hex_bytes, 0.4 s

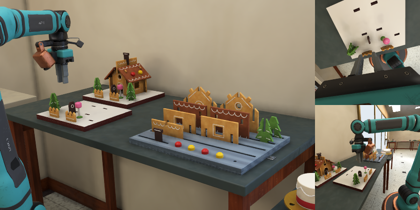R -386 317 1578, -1 100 0, 72 1 -70, 26. Camera 474, -1 27 96, 100 4 0

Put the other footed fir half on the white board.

95DC957287FE80CA0DC43
